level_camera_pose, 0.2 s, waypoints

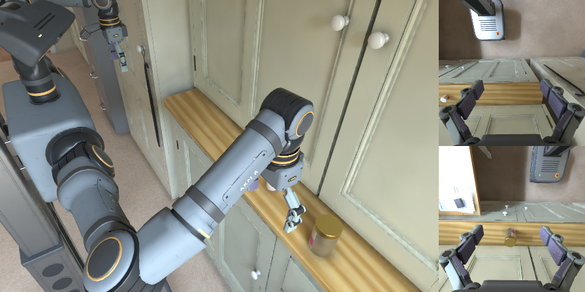R 101 498 390, 0 100 0, -52 0 85, 106. L -358 499 1030, 0 100 0, -52 0 85, 106. Camera 838, 0 65 76, 100 0 0
R525624348500600500448500585106 L410625508500600500448500585106

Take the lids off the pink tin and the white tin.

R527628351499600504455496589101 L414627508506600496454506588101
